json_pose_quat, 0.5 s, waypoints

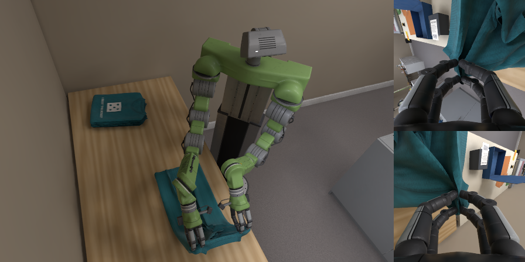R 736 62 1035, 48 48 -73, 52 51 68, 0, tips 19 -10 146, 18 6 147, -18 5 147, -18 -11 145. L 589 210 1034, 48 48 -73, -52 -51 -68, 0, tips 18 6 147, 18 -10 148, -18 -3 147, -18 12 145. Base. Camera 1102 121 2100, -64 -21 -74, -39 92 8
{"right": {"position": [0.736, 0.062, 1.035], "rotation": [0.139, 0.359, 0.858, 0.339], "gripper": 0.000, "thumb": [0.019, -0.010, 0.146], "index": [0.018, 0.006, 0.147], "middle": [-0.018, 0.005, 0.147], "ring": [-0.018, -0.011, 0.145]}, "left": {"position": [0.589, 0.210, 1.034], "rotation": [0.339, -0.859, 0.358, -0.140], "gripper": 0.000, "thumb": [0.018, 0.006, 0.147], "index": [0.018, -0.010, 0.148], "middle": [-0.018, -0.003, 0.147], "ring": [-0.018, 0.012, 0.145]}, "base": [0.000, 0.000, 0.000]}

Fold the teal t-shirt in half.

{"right": {"position": [0.768, 0.094, 1.103], "rotation": [0.180, 0.339, 0.812, 0.440], "thumb": [0.019, 0.014, 0.132], "index": [0.018, -0.030, 0.122], "middle": [-0.018, -0.030, 0.122], "ring": [-0.018, 0.024, 0.124]}, "left": {"position": [0.620, 0.242, 1.102], "rotation": [0.440, -0.812, 0.339, -0.180], "thumb": [0.018, -0.022, 0.130], "index": [0.018, 0.030, 0.122], "middle": [-0.018, 0.031, 0.122], "ring": [-0.018, -0.023, 0.124]}}
